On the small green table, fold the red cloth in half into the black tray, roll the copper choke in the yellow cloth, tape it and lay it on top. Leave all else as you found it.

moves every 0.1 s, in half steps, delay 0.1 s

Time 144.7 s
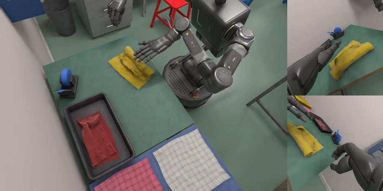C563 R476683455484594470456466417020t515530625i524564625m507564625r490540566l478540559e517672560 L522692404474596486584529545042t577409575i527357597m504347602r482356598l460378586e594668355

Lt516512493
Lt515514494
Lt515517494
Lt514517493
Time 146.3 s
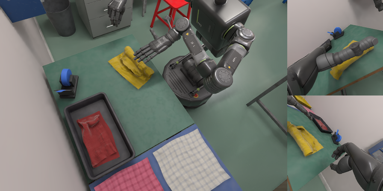C563 R476683455484594470456466417020t515530625i524564625m507564625r490540566l478540559e517672560 L522692404474596486584529545096t623493534i527357597m504347602r482356598l460377586e595668354

Lt499506499
L499506503499500503500
L492524511497498506500
L480548522494494510500e470522521
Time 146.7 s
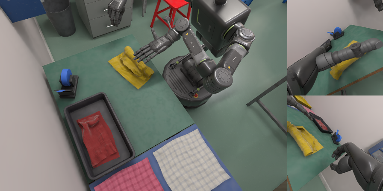C563 R476683455484594470456466417020t515530625i524564625m507564625r490540566l478540559e517672560 L521692404474595486584530545096t622498532i527357597m504347602r482356598l460377586e594668355

Re500494500 L469572531491490516500e456534536
L463584536490488519500e450546546
L465586535489490517500e453554548
L474574528492492514500e465548540
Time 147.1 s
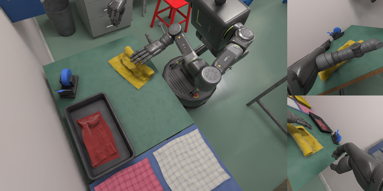C563 R476683455484594470456466417020t515530625i524564625m507564625r490540566l478540559e517671560 L515705409466592479578540548096t622498533i527357597m504347602r482356597l460377586e587674360

L488560516496496509500e481538524
L496544505498498505500e492528511
L500534500e500520504
R504496498 L502526499
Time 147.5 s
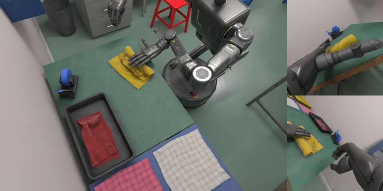C563 R476683455484594470456466417020t515530625i524564625m507564625r490540566l478540559e517671560 L511718413461588474573547549096t622498533i527357597m504347602r482356597l460377586e582682366

hold
hold
hold
hold
Le494476501
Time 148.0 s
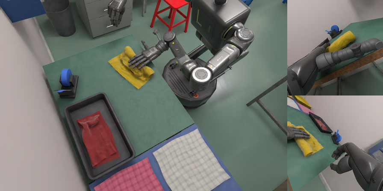C563 R476683455484594470456466417020t515530625i524564625m507564625r490540566l478540559e517671560 L511721413461588474573547549096t622498533i527357597m504347602r482356597l460377586e582684366

Le489450504
Le486434508
Le488430511
Le488432516
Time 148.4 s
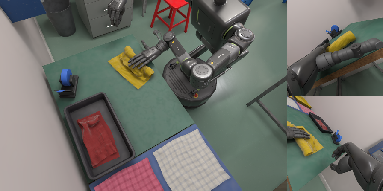C563 R476683455484594470456466417020t515530625i524564625m507564625r490540566l478540559e517671560 L511721413461588474573547549096t622498533i527357597m504347602r482356597l460377586e581676367

hold
Le495478507
hold
hold
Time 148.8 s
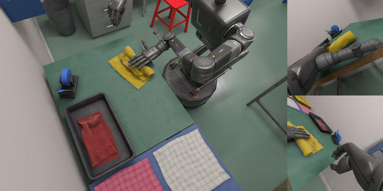C563 R476683455484594470456466417020t515530625i524564625m507564625r490540566l478540559e517671560 L511721413461588474573547549096t622498533i527357597m504347602r482356597l460377586e579667369

hold
L508500502
L516506509
L526510515
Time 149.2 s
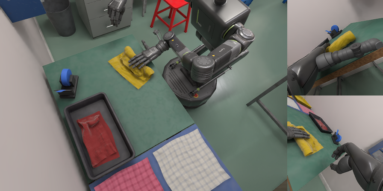C563 R476683455484594470457466417020t515530625i524564625m507564625r490540566l478540559e517671560 L512722413461588474573547549096t622498533i527357597m504347602r482356597l460377586e579666369

L534510520
L539512522
L541512525l500504505
L540512524
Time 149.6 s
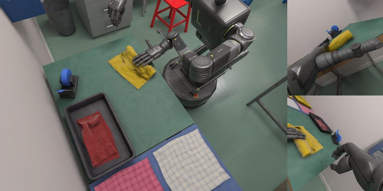C563 R476683455484594470456466417020t515530625i524564625m507564625r490540566l478540559e517671560 L518722418460587473573548548096t622498533i527355595m504347602r482355597l460374581e578668370

L539510522
L542510523i500503504l500504505
L539512522i500504505
L529512516i500505506
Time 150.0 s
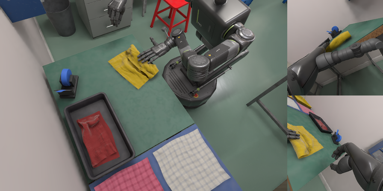C563 R476683455484594470456466417020t515530625i524564625m507564625r490540566l478540559e517671560 L525722422459587472573549548096t622498533i527353592m505345600r483352594l460376584e576671373

L517510507i499506507
Lm499505506r499504505
L507510501m498507508r498503505l500500499
Lr496503505
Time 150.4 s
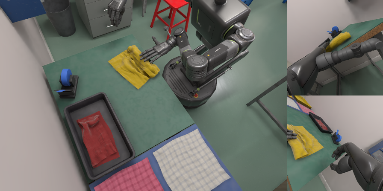C563 R476683455484594470456466417020t515530625i524564625m507564625r490540566l478540559e516671560 L527722424458587473572550548096t622498533i527353592m505344598r483351592l460378586e575672374

Lm498507508r497506507
Lr499503503l500500501
Lr499500500
Li500506507m499507508r500498497l500499500
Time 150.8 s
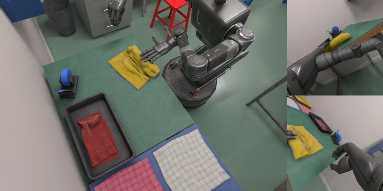C563 R476683455484594470456466417020t515530625i524564625m507564625r490540566l478540559e517671560 L527722424458587472572550548096t622498533i527354593m504345600r482352594l460377585e575672374

Lm500507508
Li500505507m500507508r500499499
hold
hold
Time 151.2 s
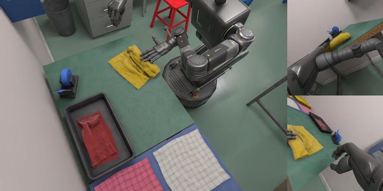C563 R476683455484594470456466417020t515530625i524564625m507564625r490540566l478540559e517671560 L527723424458587473572550548096t622498533i527353593m504344599r482351592l460376585e575672374

hold
hold
L500510496
L490512490
L478512480
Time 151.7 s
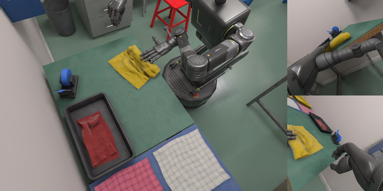C563 R476683455484594470456466417020t515530625i524564625m507564625r490540566l478540559e517671560 L527723424458587473572550548096t622498533i527353593m505344599r482351592l460377585e575672374

L463514470
L453516464i500499499m500502502r500502502l499499498
L450518463i501498497m501502502l499499499
L450516463i501498497r500503503l499499498
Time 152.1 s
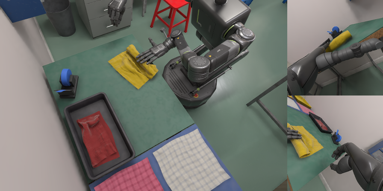C563 R476683455484594470456466417020t515530625i524564625m507564625r490540566l478540559e516671560 L521722419458586472571551548096t622498533i527352592m504347602r482351593l460374581e577672371

L451512465i501501501m501501501r501503504l499499498
L451512465i500503504l499500500
L451514465i500504506l500502503
L451514465i499505507l501504506
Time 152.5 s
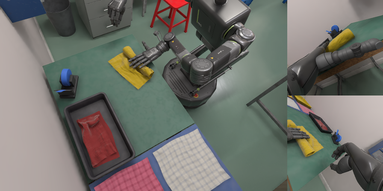C563 R476683455484594470457466417020t515530625i524564625m507564625r490540566l478540559e516671560 L512723413459587472572549548096t622498533i527351590m505347602r482354596l458371576e579672368

L450516463i499506508r500503504l502504507
L454514466r500501502l502505507
L460518469i501505506
L470516478i501502503r500499498l502503504
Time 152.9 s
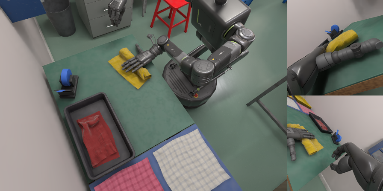C563 R476683455484594470457466417020t515530625i524564625m507564625r490540566l478540559e516671560 L501723406460587472573549549096t622498533i526356597m505347602r482355598l459374581e580672367

Li500500499r500497497l500498497
L495518496i500498497l500498497
hold
Li500499499r500501500l499498497
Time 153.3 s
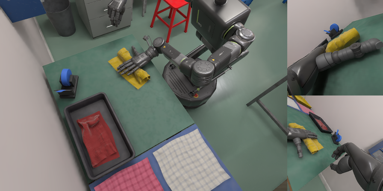C563 R476683455484594470456466417020t515530625i524564625m507564625r490540566l478540559e516671560 L497723403461588473573547548096t622498533i527358598m505347602r482354596l460375583e581672367

L504514503r500502502
L504500503l498498497
L504480503l498498497e500486500
L519464515504498503500e502478499
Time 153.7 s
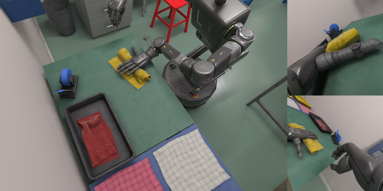C563 R476683455484594470456466417020t515530625i524564625m507564625r490540566l478540559e517671560 L497723403461588473574547548096t622498533i527356597m505347602r482355597l459373580e581672367

L544454531t500501499l501500500e502476499
L570468544l502502503e501486502
L572486545l502503504e496496505
L548496529l501503505e496502505
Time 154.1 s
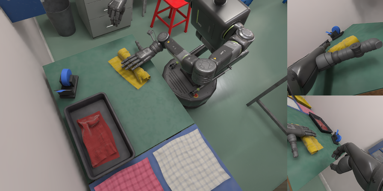C563 R476683455484594470457466417020t515530625i524564625m507564625r490540566l478540559e517671560 L504717408461588474573547550096t622497533i527357597m505347602r482355597l459373580e581668366

Ll501503504e496504505
hold
Ll500501501
L504498500
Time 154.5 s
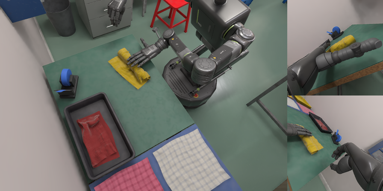C563 R476683455484594470456466417020t515530625i524564625m507564625r490540566l478540559e517671560 L510716412461588474573547550096t623497533i527357597m505347602r482355597l460377585e580668367

L512504505
R502496499 L522512511
L519522510
L511526503498500501500
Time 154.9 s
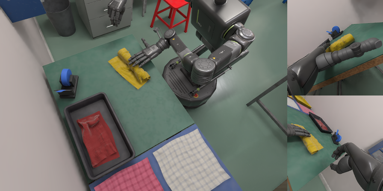C563 R476683455484594470456466417020t515530625i524564625m507564625r490540566l478540559e517671560 L512718414461588474573547550096t623497533i527357597m505347602r482355597l460377585e580669367

L504518500
hold
L503502501
L502502499
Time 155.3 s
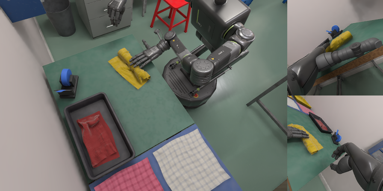C563 R476683455484594470456466417020t515530625i524564625m507564625r490540566l478540559e517671560 L513721414460588473573548549096t623497533i527355595m505347602r482354596l460377585e580672368

hold
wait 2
L494502494501500497500
L482506487
L467510477
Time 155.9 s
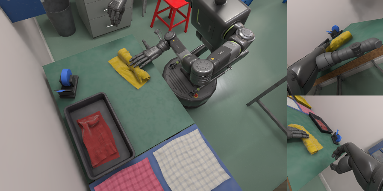C563 R476683455484594470456466417020t515530625i524564625m507564625r490540566l478540559e517671560 L512721414460588473573548549096t623497533i527355595m505347602r482354596l460377585e580672368

L456510469
L450512463
L446510463
L447510461
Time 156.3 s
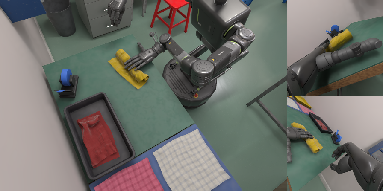C563 R476683455484594470456466417020t515530625i524564625m507564625r490540566l478540559e517671560 L504722408460588472573548549096t623497533i527355595m505347602r482355597l459374581e580673367

L445512462
L448510462504502498500
L449512464
R503498501 L447510465
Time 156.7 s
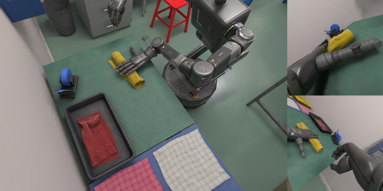C563 R476683455484594470456466417020t515530625i524564625m507564625r490540566l478540559e517671560 L493723401461588473573548549096t623497533i527355595m505347602r482355597l459375582e581674367

L446514463
L450502466
L456492469l501502503
L468474479502500499500
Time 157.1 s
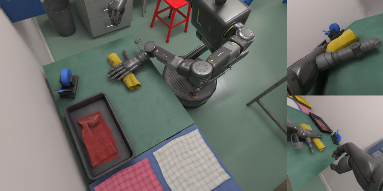C563 R476683455484594470456466417020t515530625i524564625m507564625r490540566l478540559e517671560 L483723394462588473574547549096t623497533i527356597m505347602r482355597l460376584e579675368

L482466487l500501500
L495468496l500499499
L502482499l500499499
L503502501500500500500
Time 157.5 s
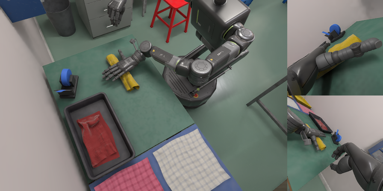C563 R476683455484594470456466417020t515530625i524564625m507564625r490540566l478540559e517671560 L478719391462589474574546549096t623497533i527356597m505347602r482355597l460377585e579673369

Ll500500499
hold
Ll499500500
Ll500500501
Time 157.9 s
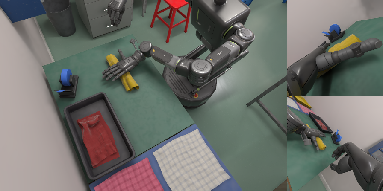C563 R476683455484594470456466417020t515530625i524564625m507564625r490540566l478540559e517671560 L478719391463589474574546549096t623497533i527356597m505347602r482355597l460377585e578674369

L504498498
L504490498l501500500
L505470497499500503500l500498498
L505460497500500504500
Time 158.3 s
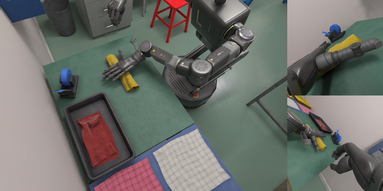C563 R476683455484594470456466417020t515530625i524564625m507564625r490540566l478540559e517671560 L478719391462589474574546549096t623497533i527356597m505347602r482355597l460377585e579674369

L504472498
Ll499498497
hold
hold
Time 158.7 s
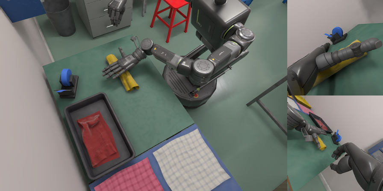C563 R476683455484594470457466417020t515530625i524564625m507564625r490540566l478540559e517671560 L479714391461588474573547549096t623497533i527356597m505347602r482355597l460376584e579672368

L502480499
L504458498l500498497
L509428495500502500500e508460493
L520412491500504500500e518450483
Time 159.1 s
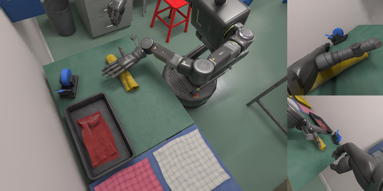C563 R476683455484594470456466417020t515530625i524564625m507564625r490540566l478540559e517671560 L478711391461588474573547549096t623497533i527356597m505347602r482355597l460376584e580670368

L542412477501508497500e541450462
L567428464502514495500e566462441
L585450451502520495500e590474426
L595466448502522495500e603486426
